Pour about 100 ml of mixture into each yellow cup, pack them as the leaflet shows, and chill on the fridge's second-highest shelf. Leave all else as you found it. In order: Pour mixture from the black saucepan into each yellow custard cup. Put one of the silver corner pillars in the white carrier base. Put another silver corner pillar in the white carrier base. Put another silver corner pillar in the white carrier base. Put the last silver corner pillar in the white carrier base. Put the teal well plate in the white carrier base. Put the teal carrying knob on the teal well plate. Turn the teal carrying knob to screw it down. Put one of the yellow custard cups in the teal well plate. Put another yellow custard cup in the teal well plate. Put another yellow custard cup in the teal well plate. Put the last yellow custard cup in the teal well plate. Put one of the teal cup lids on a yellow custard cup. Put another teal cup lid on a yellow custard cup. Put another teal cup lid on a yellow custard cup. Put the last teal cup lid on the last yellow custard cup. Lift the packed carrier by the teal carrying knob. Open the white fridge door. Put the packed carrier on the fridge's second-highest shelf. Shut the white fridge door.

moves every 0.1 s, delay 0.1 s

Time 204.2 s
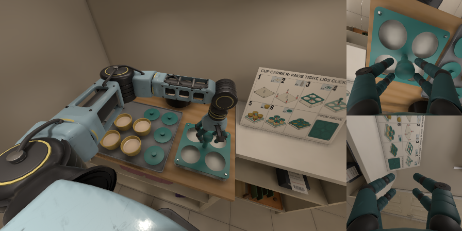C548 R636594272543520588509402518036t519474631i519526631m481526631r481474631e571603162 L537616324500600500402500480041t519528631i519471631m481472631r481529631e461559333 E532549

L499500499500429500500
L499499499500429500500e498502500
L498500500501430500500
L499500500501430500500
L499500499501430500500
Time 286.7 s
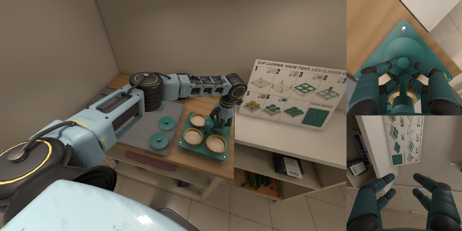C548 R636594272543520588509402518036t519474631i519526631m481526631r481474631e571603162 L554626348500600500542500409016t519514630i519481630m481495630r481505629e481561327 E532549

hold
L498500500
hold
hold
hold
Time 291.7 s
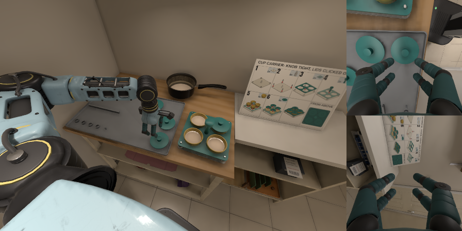C548 R636594272543520588509402518036t519474631i519526631m481526631r481474631e572603163 L480622337500600500472500404040t519528631i519472631m481472631r481528631e407555316 E532549

hold
L500504499
L500509499
L500518499
L500525499
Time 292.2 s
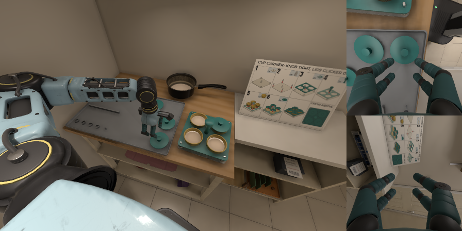C548 R636593272543520588509402518036t519474631i519526631m481526631r481474631e572603163 L479624337500600500472500404040t519528631i519472631m481472631r481528631e407555316 E532549

L500529499
L500529499
L500525499
L500520499500500500500
L499512499
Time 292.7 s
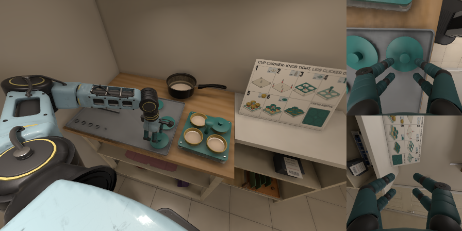C548 R636593272543520588509402518036t519474631i519526631m481526631r481474631e572603162 L480635337500600500472500404040t519528631i519472631m481472631r481528631e410558318 E532549

hold
hold
Lt500496500i500505500m500505500r500495500
L500500499
Lt500496500m500505500r500495500
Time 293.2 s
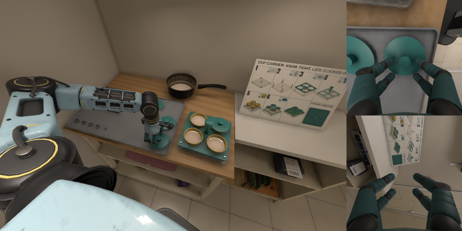C548 R636594272543520588509402518036t519474631i519526631m481526631r481474631e572603163 L480638337500600500472500404037t519527631i519474631m481473631r481526631e410559318 E532549

Lt500496500i500504500m500505500r500495500
Lt500496500i500504500m500505500r500495500
Lt500496500i500504500m500505500r500495500
Lt500496500i500504500m500505500r500495500
Lt500496500i500504500m500505500r500495500
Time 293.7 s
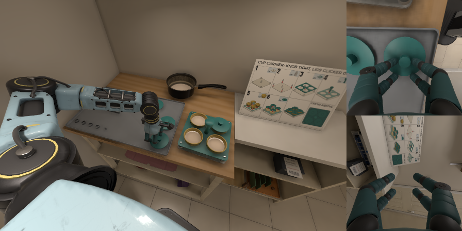C548 R636594272543520588509402518036t519474631i519526631m481526631r481474631e572603163 L480638337500600500472500404025t519520631i519480631m481481631r481519631e410559318 E532549

Lt500496500i500504500m500505500r500495500
Lt500501500i500501500m500505500r500495500
Li500499500m500505500r500495500
Lm500505500r500495500
Lm500505500r500495500
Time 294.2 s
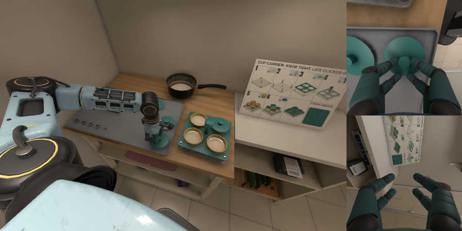C548 R636594272543520588509402518036t519474631i519526631m481526631r481474631e572603163 L480638337500600500472500404022t519520631i519481631m481487631r481513631e410559318 E532549

Lm500505500r500495500
Lm500505500r500495500
Li500501500r500497500
Lt500490497i500516495m500514493r500487493
Lt500496501i500505500m500503500r500497500
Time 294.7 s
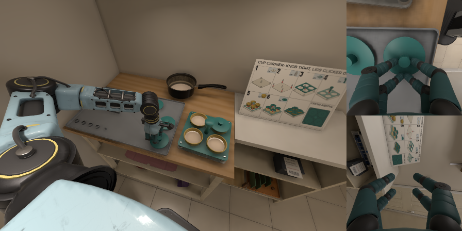C548 R636594272543520588509402518036t519474631i519526631m481526631r481474631e572603163 L480638337500600500472500404023t519520631i519481631m481493632r481507631e410559318 E532549

Lt500499500i500502500m500504499r500497499
Lt500490496i500516493m500518491r500483491
Lt500480490i500531483m500531479r500470479
Lt500476487i500537477m500536472r500464472
Lt500477489
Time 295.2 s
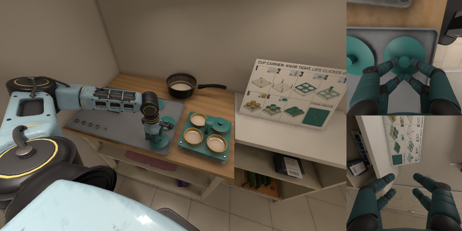C548 R636594272543520588509402518036t519474631i519526631m481526631r481474631e572603163 L480638337500600500472500404017t519517630i519484631m481495631r481505631e410559318 E532549

Lr500465473
hold
L500495499
L500488499
L500476499
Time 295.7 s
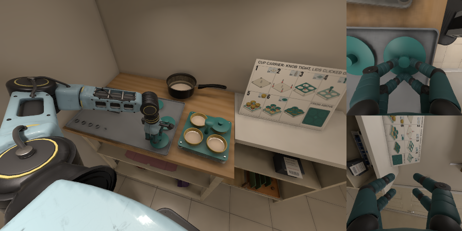C548 R636594272543520588509402518036t519474631i519526631m481526631r481474631e572603162 L480637337500600500472500404016t519516629i519484631m481495631r481505630e409558318 E532549

L499469500e495488497
L499469500e496490497
L500476499e497493498
L500487499e500497500
hold
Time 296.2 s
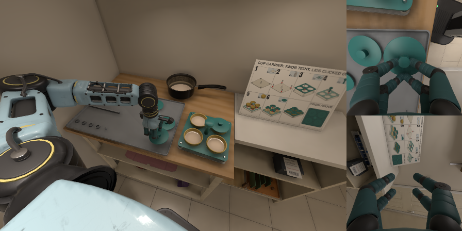C548 R636594272543520588509402518036t519474631i519526631m481526631r481474631e572603162 L480627337500600500472500404016t519516629i519484631m481495631r481505630e408556317 E532549

hold
hold
hold
L499494499
L500488499
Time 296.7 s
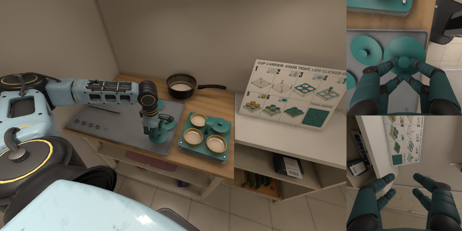C548 R636594272543520588509402518036t519474631i519526631m481526631r481474631e572603162 L480626337500600500472500404016t519516629i519484631m481495631r481505630e408556316 E532549

L502480498
L507475497500502500500
L521476492500507500500
L537481488500513500500
L550490483500517500500
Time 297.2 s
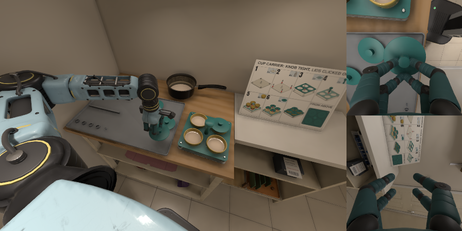C548 R636594272543520588509402518036t519474631i519526631m481526631r481474631e572603163 L484618336500600500468500405016t519516629i519484631m481495631r481505630e412554320 E532549

L557495482500520500500i500537477
L560498480500521500500
L561499480500521499500e559501525
L561499479500521499500
L562499479500521499500
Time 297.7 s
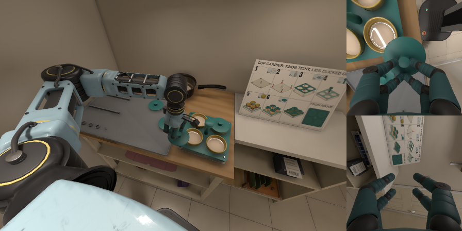C548 R636594272543520588509402518036t519474631i519526631m481526631r481474631e571604162 L508616328499600500442500418016t519516629i519484631m481495631r481505630e435556331 E532549

L559499480500520499500
L556500482500519499500
L552500486500519499500
L550500492500518499500
L545500506500518498500
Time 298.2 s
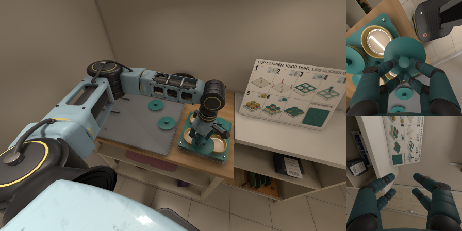C548 R636594272543520588509402518036t519474631i519526631m481526631r481474631e571603162 L530615322499600500423499436016t519516629i519484631m481495631r481505630e455556334 E532549

L539501520500517498500
L528506526501514498500
L518513525501510499500e516501496
L508519517501506499500e508506497
L501522511e504508498
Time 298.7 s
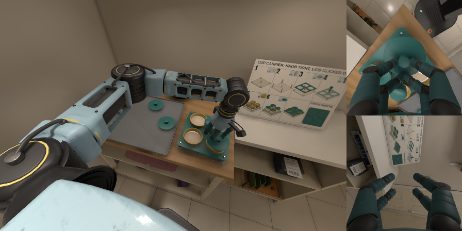C548 R636594272543520588509402518036t519474631i519526631m481526631r481474631e571603162 L547618328499600499410499457016t519516629i519484631m481495631r481505630e471558331 E532549

L498521505e499508499
L497517502
L498510501
hold
L499501500
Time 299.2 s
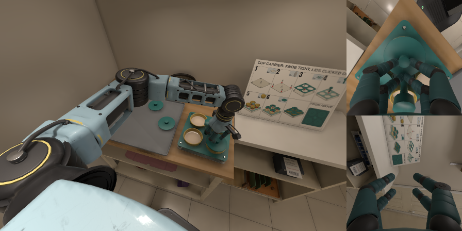C548 R636594272543520588509402518036t519474631i519526631m481526631r481474631e571603162 L547626330500600500409500458016t519516629i519484631m481495631r481505630e471561331 E532549

hold
Lt500481492i500535479m500533476r500468477
Lt500487495i500527486m500525484r500475485
L499502500t500492498i500519492m500518490r500482491
L499505500
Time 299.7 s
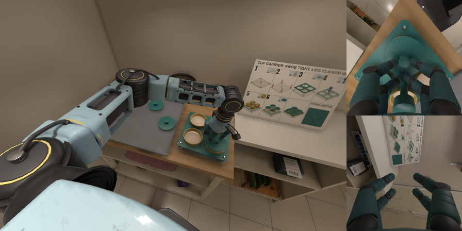C548 R636594272543520588509402518036t519474631i519526631m481526631r481474631e571603162 L547626331500600500409500458017t519517630i519484631m481495631r481505631e471561331 E532549

L498507500
L498509499t500489496i500520491m500520489r500480489
L498511500t500486495i500524489m500523486r500476486
L498512500t500484494i500527486m500527483r500473483
L498512500t500481491i500529484m500530479r500470479
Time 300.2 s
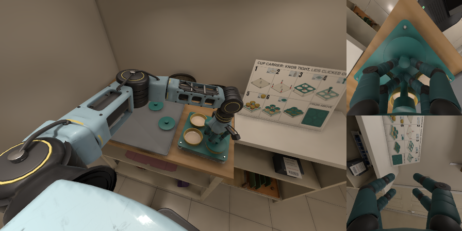C548 R636594272543520588509402518036t519474631i519526631m481526631r481474631e571603163 L547627331501600500409501458017t519517630i519484630m481495631r481505631e471562332 E532549

Lt500479490i500533481m500533476r500467476
Lt500476489i500535479m500535473r500465473
hold
hold
L498508500t500477489
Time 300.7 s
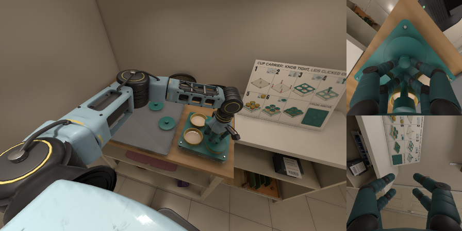C548 R636594273543520588509402518036t519474631i519526631m481526631r481474631e572604163 L548627331501600500409501458016t519517630i519485630m481495631r481505631e472562332 E532549

L498504500t500482492i500528485m500528481r500472481
L498501500t500494498i500510496m500510495r500490495
L498499500t500501500i500499500m500499500r500501500
Lt500503500i500497500m500497500r500503500
L498498499t500505500i500495500m500495500r500505500
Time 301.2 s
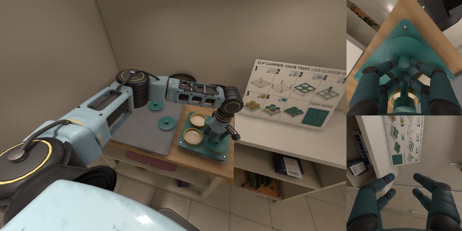C548 R636594272543520588509402518036t519474631i519526631m481526631r481474631e571603163 L547627331500600500409500458020t519519630i519483630m481494631r481507631e471561331 E532549

L498495499t500511501i500489501m500482500r500517500
L499490499t500509501
L499480500t500503501i500496501m500486500r500514500
L499470500t500497500
L496461502
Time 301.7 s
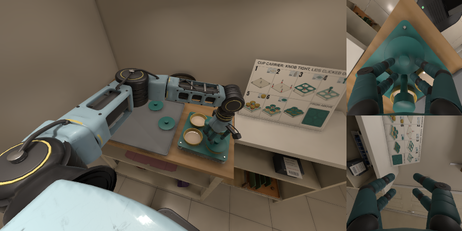C548 R636594272543520588509402518036t519474631i519526631m481526631r481474631e571603162 L547624330500600500409500458039t519528631i519473631m481478631r481522631e471560331 E532549

L492458505t500501500i500498500m500496500r500504500
L482466516m500496500
L471479527500499500500e473487506
L460491537
L454498542500498500500
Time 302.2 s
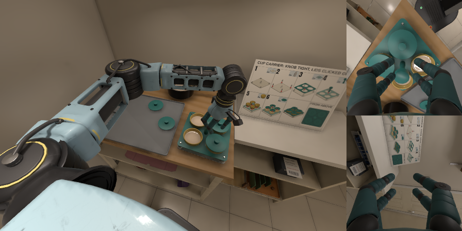C548 R636594272543520588509402518036t519474631i519526631m481526631r481474631e571603162 L542610335500600500409501458039t519527631i519473631m481473631r481527631e465554333 E532549

L451501544
L451502545
L451502545500499501500
L452502545500499501500
L452502545500498501500e471498496
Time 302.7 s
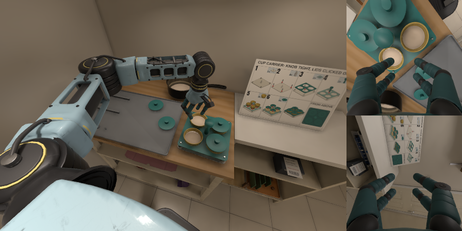C548 R636594272543520588509402518036t519474631i519526631m481526631r481474631e571603162 L521609356501600500410501456039t519528631i519472631m481472631r481528631e445554334 E532549

L452502544e475497496
L452502544e479498496
L451502544501499500500e481501496
L451502545501498500500e487500498
L451502545
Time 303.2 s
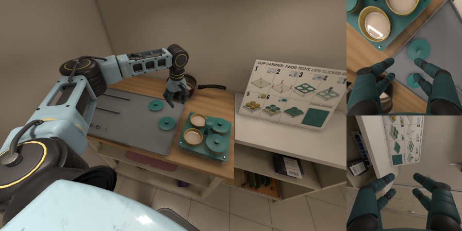C548 R636595272543520588509402518036t519474631i519526631m481526631r481474631e571603162 L502611373500600499411500455039t519528631i519472631m481472631r481528631e437554332 E532549

L452505545
L453508544501499500500
L458513539
L463517533501499501500
L471520527501499501500
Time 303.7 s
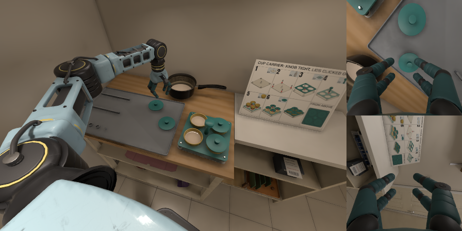C548 R636594272543520588509402518036t519474631i519526631m481526631r481474631e571603162 L480614393501600499412501453039t519528631i519472631m481472631r481528631e436555331 E532549

L477521521
L483518515
L489512509
L494506505
hold
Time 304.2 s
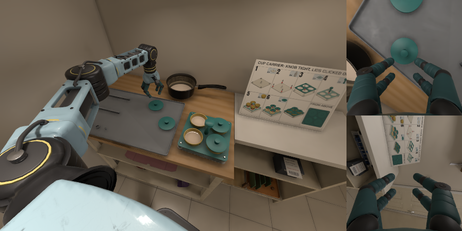C548 R636594272543520588509402518036t519474631i519526631m481526631r481474631e571603162 L472622401500600499412500452039t519528631i519472631m481472631r481528631e440558332 E532549

hold
hold
hold
hold
L501499498
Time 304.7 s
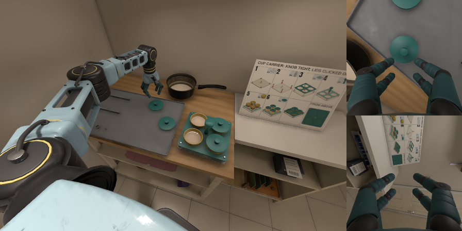C548 R636594272543520588509402518036t519474631i519526631m481526631r481474631e571603162 L471622402500600500412500452039t519528631i519472631m481472631r481528631e440558332 E532549

hold
hold
hold
L500504499
L500509499
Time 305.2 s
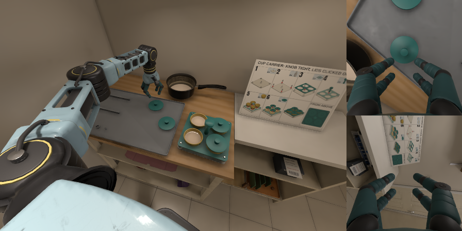C548 R636594272543520588509402518036t519474631i519526631m481526631r481474631e571603162 L472622401500600500412500452039t519528631i519472631m481472631r481528631e440558332 E532549

L501519498
L501526498
L500530499
L500529499
L500525499
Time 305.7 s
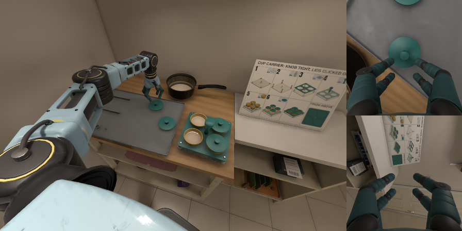C548 R636594272543520588509402518036t519474631i519526631m481526631r481474631e571603162 L472630401500600500412500452039t519528631i519472631m481472631r481528631e442562332 E532549

L500520499
L500513498
hold
hold
Lt500495500i500505500m500505500r500495500
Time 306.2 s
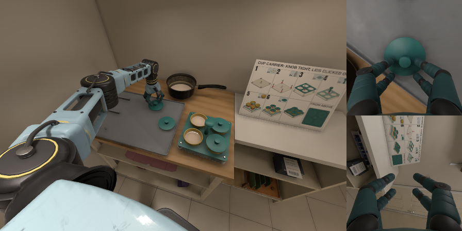C548 R636594272543520588509402518036t519474631i519526631m481526631r481474631e571603162 L472638401500600500412500452039t519528631i519472631m481472631r481528631e445566332 E532549

hold
Li500505500m500505500r500495500
L500500499t500496500i500505500m500505500r500495500
Lt500496500i500505500m500505500r500495500
Lt500496500i500505500m500505500r500495500
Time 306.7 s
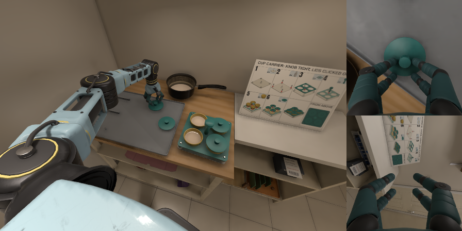C548 R636594272543520588509402518036t519474631i519526631m481526631r481474631e571603162 L472639401500600500412500452028t519522631i519478631m481478631r481522631e445566332 E532549

Lt500496500i500505500m500505500r500495500
Lt500496500i500505500m500505500r500495500
Lt500501500i500505500m500505500r500495500
Lt500501500i500500499m500505500r500495500
Li500500499m500505500r500495500
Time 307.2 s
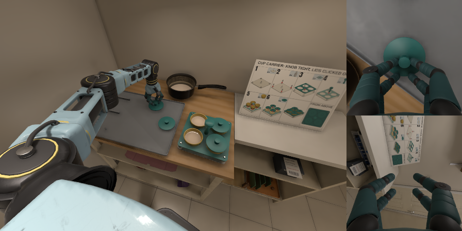C548 R636594272543520588509402518036t519474631i519526631m481526631r481474631e571603162 L472639401500600500412500452021t519519631i519483632m481485631r481515631e445566332 E532549

Lm500505500r500495500
Lm500505500r500495500
Lm500505500r500495500
Lm500505500r500495500
Lt500499500i500501500m500502500r500499500
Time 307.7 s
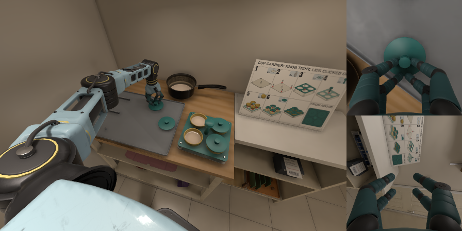C548 R636594272543520588509402518036t519474631i519526631m481526631r481474631e571603162 L472639401500600500412500452022t519520631i519482631m481491631r481509631e445566332 E532549

Lt500489496i500516494m500515492r500486492
Lt500479491i500530485m500527482r500473482
Lt500474487i500537477m500534474r500466474
hold
L499498499
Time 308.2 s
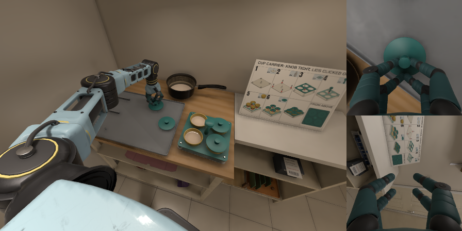C548 R636594272543520588509402518036t519474631i519526631m481526631r481474631e571603162 L472639401500600500412500452016t519517630i519484630m481495630r481505630e445566332 E532549

L499493499t500477489
L499487499e496491500
L500476499
L500468499
L500469498
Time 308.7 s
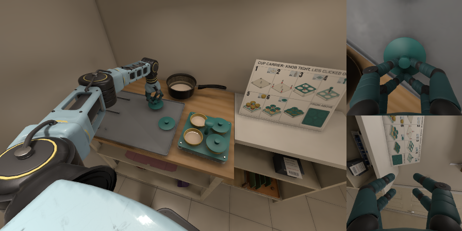C548 R636594272543520588509402518036t519474631i519526631m481526631r481474631e571603162 L472635401500600500412500452016t519516630i519484630m481495630r481505630e443564332 E532549

L499476498500499500500
L499486499
hold
hold
hold
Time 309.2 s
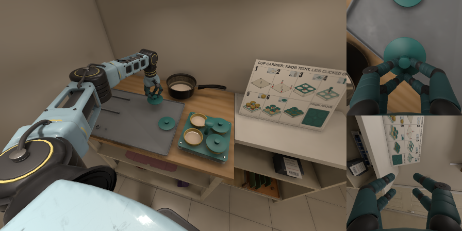C548 R636594272543520588509402518036t519474631i519526631m481526631r481474631e571603162 L472626401500600500413500451016t519516630i519484630m481495630r481505630e441560332 E532549

L500494498
L500488498
L501480497
L506475495500501500500
L519476487
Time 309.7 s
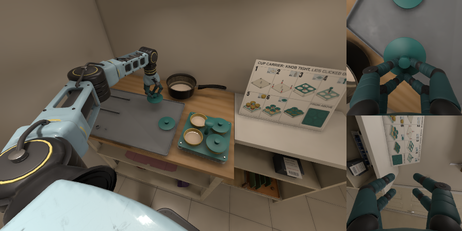C548 R636594272543520588509402518036t519474631i519526631m481526631r481474631e571603162 L472622401500600500413500451016t519516630i519484630m481495630r481505630e439558332 E532549

L533481478500502500500
L545489471e502493501
L550494467499502500500
L553498466
L554499465499502500500
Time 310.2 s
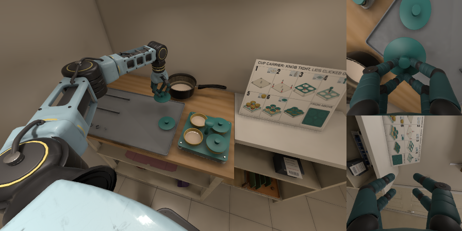C548 R636594272543520588509402518036t519474631i519526631m481526631r481474631e572603162 L488615392500600501412500453016t519516630i519484630m481495630r481505630e440555333 E532549

L554500465
L554499465500502499500
L553499465500502499500
L554499466e531500502
L553500466499502500500e533499500
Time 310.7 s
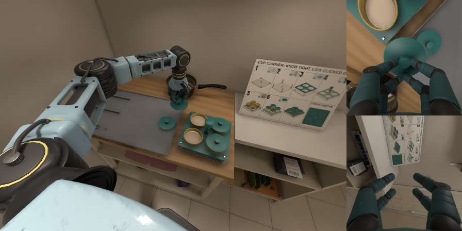C548 R636594272543520588509402518036t519474631i519526631m481526631r481474631e571603162 L509615379500600500410500455016t519516630i519484630m481495630r481505630e447555334 E532549

L552501467499502500500e536498499
L543507471e532503498
L533512476500501499500
L518519484
L508522491
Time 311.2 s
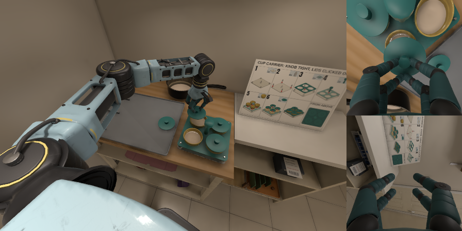C548 R636594272543520588509402518036t519474631i519526631m481526631r481474631e571603162 L530619365499600500410499457016t519516630i519484630m481495630r481505630e461557333 E532549

L501521496
L499516498
L499509499i500537477
L499504499
hold
